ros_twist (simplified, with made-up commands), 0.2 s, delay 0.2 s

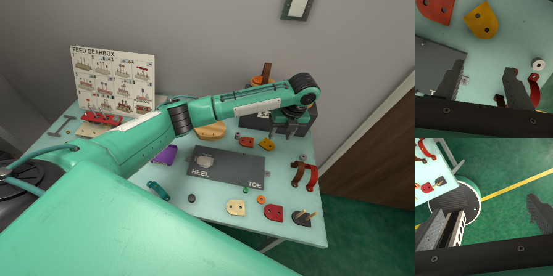R 495 -415 521, 0 0 -100, 0 -100 0, 110. L 624 -6 117, 0 0 -100, 43 -90 -1, 53. Base. Head 27 52. Camera 123 32 659, 55 28 -79, 46 -89 0

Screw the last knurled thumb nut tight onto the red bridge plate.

right_twist: {linear: {x: 0.000, y: 0.000, z: 0.000}, angular: {x: 0.00, y: 0.00, z: 0.00}}
right_gripper: {position: 0.110}
left_twist: {linear: {x: 0.060, y: -0.209, z: -0.060}, angular: {x: -0.01, y: 0.02, z: 0.29}}
left_gripper: {position: 0.053}
cmd_vel: {linear: {x: 0.000, y: 0.000}, angular: {z: 0.00}}
head: {pan: 0.00, tilt: 0.00}
